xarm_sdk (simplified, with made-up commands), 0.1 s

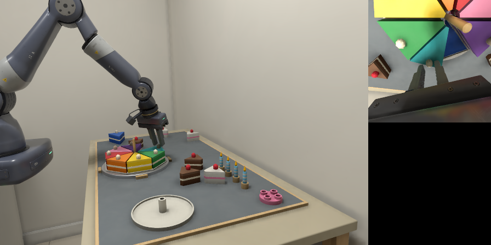R 569 110 91, 19 23 -96, -76 64 0, 25. Base. Camera 540 -864 348, 13 97 -19, 99 -15 -5
arm.set_servo_cartesian([569.3, 109.9, 90.7, 180.0, 17.2, -130.1])
arm.set_gripper_position(192)
base.move(0.0, 0.0, 0.0)

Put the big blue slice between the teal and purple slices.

arm.set_servo_cartesian([562.3, 121.7, 117.9, 179.9, 16.6, -129.7])
base.move(-0.2, 0.1, 0.0)
